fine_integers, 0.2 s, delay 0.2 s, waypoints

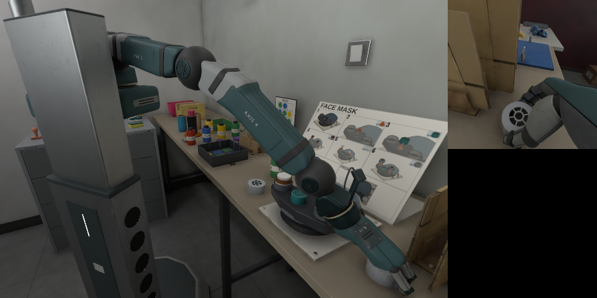R -54 -771 25, 41 -35 -84, -76 -64 -10, 53, tips 16 9 125, 22 77 125, 4 78 125. Base. Camera -492 -613 420, 85 38 -36, 40 -92 -3
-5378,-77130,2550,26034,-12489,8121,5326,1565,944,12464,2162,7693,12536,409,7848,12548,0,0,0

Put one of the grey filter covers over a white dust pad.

-5339,-77135,2534,25959,-12541,8095,3898,1560,2667,12259,2118,6567,12360,416,7126,12425,7,-1,1
